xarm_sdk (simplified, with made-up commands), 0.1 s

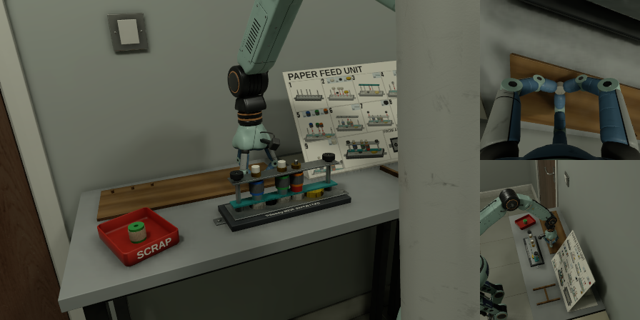R 541 75 16, 0 0 -100, 28 96 0, 12, tips 0 -14 132, 12 7 131, -12 6 132. Base. Camera -199 371 357, 89 -31 -34, -36 -93 -7
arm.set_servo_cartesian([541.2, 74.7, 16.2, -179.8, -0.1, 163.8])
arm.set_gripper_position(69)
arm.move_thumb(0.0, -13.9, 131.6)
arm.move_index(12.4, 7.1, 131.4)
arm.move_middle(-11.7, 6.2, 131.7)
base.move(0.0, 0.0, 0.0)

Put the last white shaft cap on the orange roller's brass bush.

arm.set_servo_cartesian([539.0, 74.9, 42.2, -179.8, 0.0, 163.8])
arm.set_gripper_position(0)
arm.move_thumb(0.0, -7.4, 127.6)
arm.move_index(3.7, 2.3, 124.8)
arm.move_middle(-1.8, 1.3, 124.9)
base.move(-0.1, 0.0, 0.0)
